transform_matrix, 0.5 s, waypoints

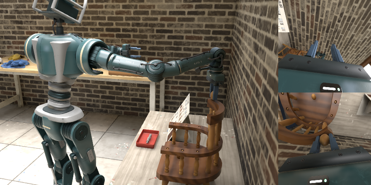R 328 -743 527, 0 0 -100, 75 66 0, 29. L 659 -71 628, 29 -96 0, 0 0 100, 44. Base. Camera -906 -1137 965, 78 53 -32, 56 -83 0
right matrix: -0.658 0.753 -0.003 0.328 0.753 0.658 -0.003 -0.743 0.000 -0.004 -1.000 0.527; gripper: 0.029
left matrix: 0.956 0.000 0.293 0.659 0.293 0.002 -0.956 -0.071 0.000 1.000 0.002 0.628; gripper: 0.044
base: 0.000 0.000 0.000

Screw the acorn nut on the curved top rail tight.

right matrix: 0.483 0.876 0.004 0.331 0.876 -0.483 -0.003 -0.742 0.000 0.005 -1.000 0.528; gripper: 0.000
left matrix: 0.956 0.000 0.293 0.659 0.293 0.002 -0.956 -0.071 -0.001 1.000 0.002 0.627
